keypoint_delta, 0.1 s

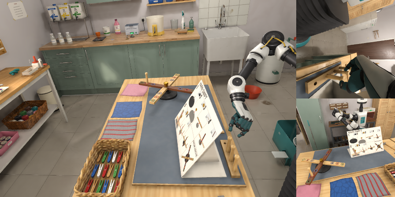R 339 632 693, -50 82 -28, 50 0 -87, 19, tips 15 23 124, 15 71 126, 7 43 74, -10 40 66, -21 39 60. Base. Camera 770, -5 51 86, 100 10 0

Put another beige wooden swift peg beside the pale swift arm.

R491513495503500496499500504t500500500i500500500m499500499r500500500l501500499 B500500500
